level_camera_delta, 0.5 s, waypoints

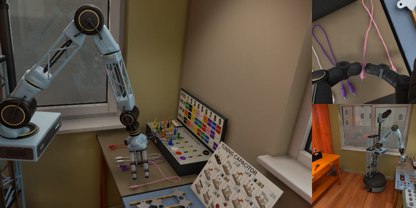R -2 783 1212, 29 95 6, -7 8 -99, 5, tips 0 -16 157, 30 115 165, 0 12 160, -30 116 164. Base. Camera 1631, 3 35 94, 100 -8 0

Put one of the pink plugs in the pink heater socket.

R594436563490521431495t500502499i500503497m500496498r500500500 B500500500
